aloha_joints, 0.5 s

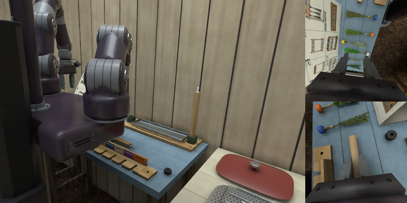R joints -37 48 31 100 126 32 2, 316 128 839, 0 54 -84, 100 0 0, 21. L joints 45 13 15 116 0 36 45, 295 421 1050, 0 -1 -100, -100 0 0, 46. Torso joints 771. Base. Camera -296 -601 1277, 79 56 -26, 59 -81 5
[0.780, 0.230, 0.258, 2.024, 0.007, 0.633, 0.784, 0.49, -0.651, 0.835, 0.540, 1.745, 2.196, 0.561, 0.034, 0.23, 0.771, 0.000, 0.000, 0.000]

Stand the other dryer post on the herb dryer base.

[0.781, 0.229, 0.258, 2.025, 0.007, 0.633, 0.783, 0.49, -0.650, 0.709, 0.512, 1.839, 2.139, 0.518, 0.068, 0.16, 0.771, 0.000, 0.000, 0.000]
